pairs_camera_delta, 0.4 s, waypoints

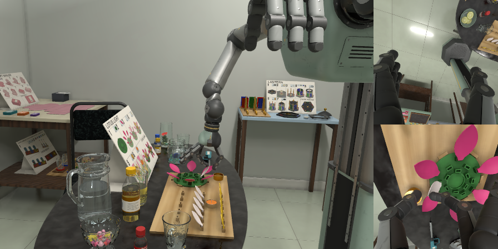R 78 165 1313, -13 97 21, -99 -14 -1, 14, tips 0 -36 145, 23 101 130, 0 -4 137, -23 103 129. L 106 -110 413, -3 97 22, -13 -22 97, 126, tips 0 76 145, 23 -74 147, 0 -74 147, -23 -74 147. Base. Camera 530, 3 -97 -22

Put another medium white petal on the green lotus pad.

R: position x=-6 y=-4 z=-33 rotation rx=+3.3 ry=-29.0 rz=-8.9 grip=-1 thumb thumb_x=+0 thumb_y=+0 thumb_z=+0 index index_x=+0 index_y=+1 index_z=-1 middle middle_x=+0 middle_y=+0 middle_z=+0 ring ring_x=+0 ring_y=+0 ring_z=+0 | L: position x=+0 y=+0 z=+0 rotation rx=+0.0 ry=+0.0 rz=+0.1 | base forward=+0 left=+0 turn_left=+0.0
